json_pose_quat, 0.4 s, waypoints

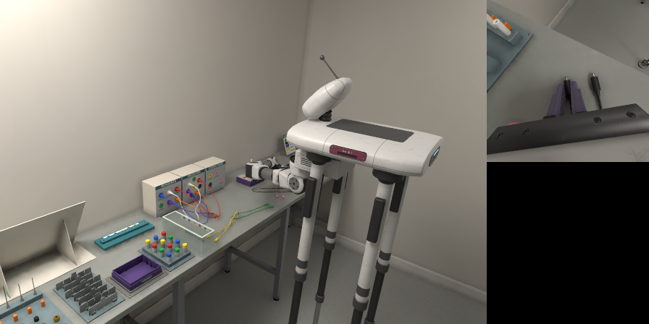R 566 -547 16, -46 -44 -77, -69 72 0, 11. Base. Camera -394 1360 966, 54 -76 -35, -80 -60 6
{"arm": {"position": [0.566, -0.547, 0.016], "rotation": [0.316, 0.349, -0.873, 0.126], "gripper": 0.011}, "base": [0.000, 0.000, 0.000]}

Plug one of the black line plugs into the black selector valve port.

{"arm": {"position": [0.573, -0.538, 0.055], "rotation": [0.312, 0.303, -0.895, 0.101], "gripper": 0.000}}
